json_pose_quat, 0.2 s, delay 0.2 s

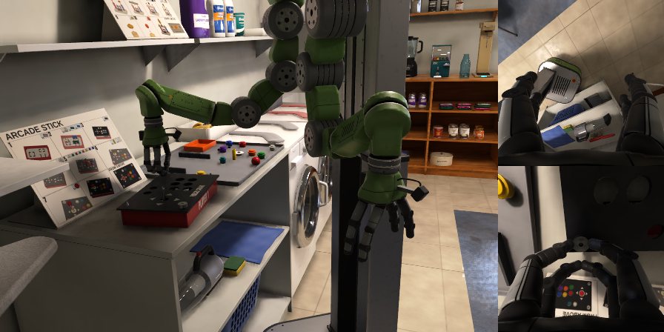R 512 -230 73, 0 0 -100, 41 91 0, 18, tips 18 -17 146, 18 17 146, -18 6 142, -18 -5 142. L 86 439 75, 0 0 -100, 92 39 0, 126, tips 18 74 147, 18 -74 147, -18 -74 147, -18 74 147. Base. Camera 498 1123 477, -20 -93 -29, -97 23 -5
{"right": {"position": [0.512, -0.230, 0.073], "rotation": [0.001, 0.212, 0.977, -0.001], "gripper": 0.018, "thumb": [0.018, -0.017, 0.146], "index": [0.018, 0.017, 0.146], "middle": [-0.018, 0.006, 0.142], "ring": [-0.018, -0.005, 0.142]}, "left": {"position": [0.086, 0.439, 0.075], "rotation": [0.000, -0.554, -0.832, 0.000], "gripper": 0.126, "thumb": [0.018, 0.074, 0.147], "index": [0.018, -0.074, 0.147], "middle": [-0.018, -0.074, 0.147], "ring": [-0.018, 0.074, 0.147]}, "base": [0.000, 0.000, 0.000]}

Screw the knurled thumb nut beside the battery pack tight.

{"right": {"position": [0.500, -0.240, 0.073], "rotation": [0.000, 0.624, 0.782, -0.002], "gripper": 0.003, "thumb": [0.018, 0.002, 0.138], "index": [0.018, -0.010, 0.134], "middle": [-0.018, -0.009, 0.135], "ring": [-0.018, 0.010, 0.135]}, "left": {"rotation": [0.001, -0.554, -0.832, 0.000]}}
